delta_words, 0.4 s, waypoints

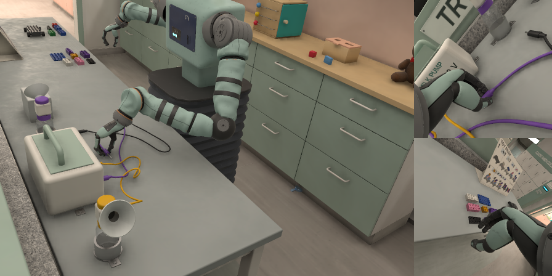R -415 592 1836, 0 100 0, -98 0 22, 26, tips 13 20 104, 18 59 105, 4 59 105. L -258 697 1042, 0 100 0, 82 0 57, 8, tips 13 -29 104, 17 -50 105, 3 -50 104. Base. Camera 708, 6 51 86, 99 -11 0

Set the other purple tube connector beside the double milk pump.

R right 0 close 1t500500500i500501501m500500500 L right 1 up 6 near 1 tipaway 0 close 8t505464477i499526486m501515492 B500500500
